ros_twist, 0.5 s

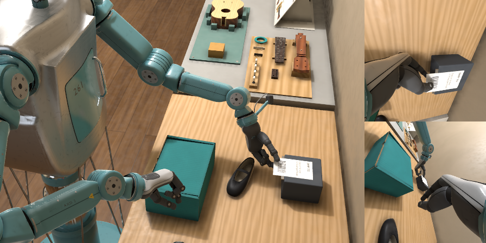R 415 -193 930, 46 6 -88, 52 79 32, 0, tips 16 38 124, 16 56 125, 6 43 74. L 665 86 855, 69 -69 -21, 15 -15 98, 8, tips 15 -30 124, 15 -64 125, 6 -43 74. Base. Camera 580 -946 1801, -15 77 -62, 98 19 0

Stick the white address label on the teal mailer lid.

right_twist: {linear: {x: 0.000, y: 0.000, z: 0.000}, angular: {x: 0.00, y: 0.00, z: 0.00}}
right_gripper: {position: 0.000}
right_thumb: {thumb_x: 0.000, thumb_y: 0.000, thumb_z: 0.000}
right_index: {index_x: 0.000, index_y: 0.000, index_z: 0.000}
right_middle: {middle_x: 0.000, middle_y: 0.000, middle_z: 0.000}
left_twist: {linear: {x: 0.003, y: -0.001, z: 0.000}, angular: {x: 0.00, y: 0.00, z: 0.00}}
left_gripper: {position: 0.004}
left_thumb: {thumb_x: 0.002, thumb_y: -0.010, thumb_z: -0.001}
left_index: {index_x: 0.003, index_y: 0.014, index_z: 0.000}
left_middle: {middle_x: 0.000, middle_y: 0.000, middle_z: 0.001}
cmd_vel: {linear: {x: 0.000, y: 0.000}, angular: {z: 0.000}}
